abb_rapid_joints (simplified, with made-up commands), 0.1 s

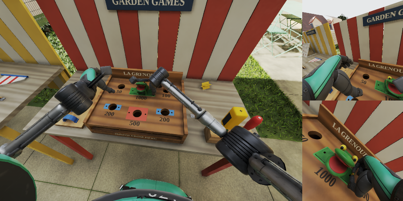R joints 50 3 -54 77 9 -73 44, 578 70 868, 6 1 -100, 98 17 6, 1, tips 18 34 107, 19 56 108, 7 43 71, -10 41 62, -21 39 57. L joints 2 51 -12 143 -5 -80 94, 468 258 1010, 60 -15 -78, -64 -68 -35, 84, tips 15 3 124, 21 -96 125, 4 -96 125, -12 -97 122, -28 -97 106. Torso joints 283. Base. Head 8 45. Camera 117 12 1334, 64 10 -76, 14 -99 -1
T_ROB_R: MoveAbsJ [49.7,2.6,-53.6,76.8,9.5,-72.7,43.7], v10, fine, tool0;
T_ROB_R: g_MoveTo 0.8;
T_ROB_R: Set_thumb [17.5,33.8,106.6];
T_ROB_R: Set_index [18.6,55.7,108.2];
T_ROB_R: Set_middle [6.5,43.5,70.7];
T_ROB_R: Set_ring [-10.2,40.8,62.5];
T_ROB_R: Set_little [-21.0,39.5,56.9];
T_ROB_L: MoveAbsJ [1.9,51.1,-11.9,142.7,-4.6,-80.0,94.4], v10, fine, tool0;
T_ROB_L: g_MoveTo 83.8;
T_ROB_L: Set_thumb [15.2,2.7,124.0];
T_ROB_L: Set_index [20.7,-96.2,125.1];
T_ROB_L: Set_middle [3.6,-95.8,125.3];
T_ROB_L: Set_ring [-12.3,-96.6,122.0];
T_ROB_L: Set_little [-28.0,-97.2,106.1];
Set_torso [282.5];
Set_base [0.0,0.0,0.0];
Set_head [8.0,44.6];

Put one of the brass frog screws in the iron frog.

T_ROB_R: MoveAbsJ [49.7,2.7,-53.6,76.5,9.4,-72.4,43.7], v20, fine, tool0;
T_ROB_R: g_MoveTo 0.1;
T_ROB_R: Set_thumb [17.5,34.7,106.1];
T_ROB_R: Set_index [18.9,53.8,107.8];
T_ROB_R: Set_middle [6.5,43.5,70.6];
T_ROB_R: Set_ring [-10.4,41.1,62.2];
T_ROB_R: Set_little [-21.4,39.4,57.7];
T_ROB_L: Set_thumb [15.3,3.4,124.3];
T_ROB_L: Set_index [20.7,-97.2,125.2];
T_ROB_L: Set_ring [-12.2,-96.4,122.0];
T_ROB_L: Set_little [-28.0,-97.3,106.1];
Set_head [8.0,44.4];
